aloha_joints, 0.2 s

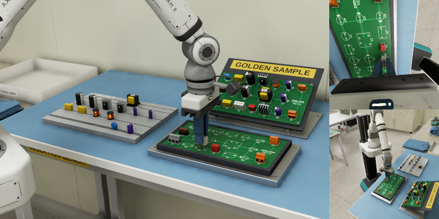R joints 17 40 105 0 35 49, 565 -150 62, -1 1 -100, -92 -40 1, 12. Torso joints 569. Base. Camera -53 -915 553, 51 76 -39, 82 -57 -5
[0.289, 0.706, 1.833, 0.006, 0.612, 0.863, 0.11, 0.569, 0.000, 0.000, 0.000]

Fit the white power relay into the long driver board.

[0.290, 0.720, 1.833, 0.006, 0.598, 0.863, 0.00, 0.569, 0.000, 0.000, 0.000]
